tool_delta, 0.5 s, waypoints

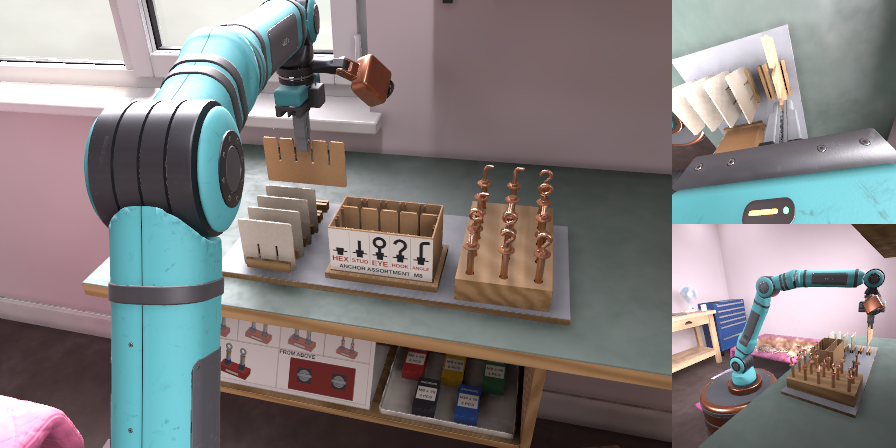R -89 459 1031, 0 100 0, 30 0 95, 2. Base. Camera 613, -3 53 85, 100 6 0

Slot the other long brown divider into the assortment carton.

R421433443500500500498 B500500500
